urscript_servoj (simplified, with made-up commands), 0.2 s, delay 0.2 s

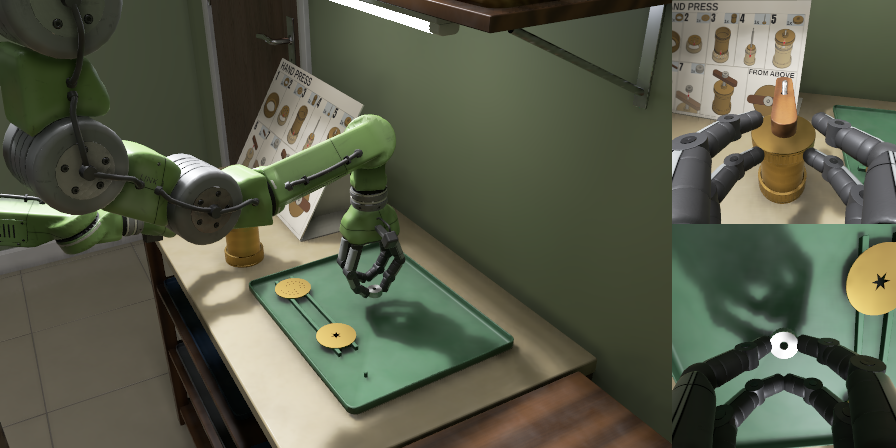R joints 8 -6 49 51 142 115 -19, 509 -257 50, 0 0 -100, -89 45 0, 18, tips 18 -17 146, 18 17 146, -18 5 142, -18 -6 142. L joints -41 -31 0 110 85 34 -6, 438 49 131, 96 -19 -19, -19 -98 0, 42, tips 18 31 146, 18 -26 146, -18 -26 146, -18 26 146. Torso joints 755. Base. Camera -255 -856 683, 66 58 -47, 65 -76 -3
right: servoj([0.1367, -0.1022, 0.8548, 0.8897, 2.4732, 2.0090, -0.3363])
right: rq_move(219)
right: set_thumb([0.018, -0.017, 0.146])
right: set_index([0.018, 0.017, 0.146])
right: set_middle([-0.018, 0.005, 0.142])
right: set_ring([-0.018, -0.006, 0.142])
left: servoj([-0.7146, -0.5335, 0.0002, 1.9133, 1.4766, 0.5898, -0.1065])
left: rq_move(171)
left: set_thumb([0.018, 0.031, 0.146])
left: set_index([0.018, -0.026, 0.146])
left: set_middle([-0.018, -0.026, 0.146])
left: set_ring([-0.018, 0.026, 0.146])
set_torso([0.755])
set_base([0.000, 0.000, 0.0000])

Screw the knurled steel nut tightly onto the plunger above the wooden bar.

right: servoj([-0.0214, -0.2135, 1.0498, 0.8864, 2.4040, 2.1347, -0.9520])
right: rq_move(249)
right: set_thumb([0.018, 0.000, 0.139])
right: set_index([0.018, -0.007, 0.136])
right: set_middle([-0.018, -0.006, 0.137])
right: set_ring([-0.018, 0.005, 0.137])
left: servoj([-0.7154, -0.5339, 0.0002, 1.9130, 1.4784, 0.5905, -0.1078])
left: rq_move(176)
left: set_thumb([0.018, 0.028, 0.147])
left: set_index([0.018, -0.028, 0.146])
left: set_middle([-0.018, -0.028, 0.146])
left: set_ring([-0.018, 0.028, 0.146])
set_base([0.000, 0.000, -0.0001])
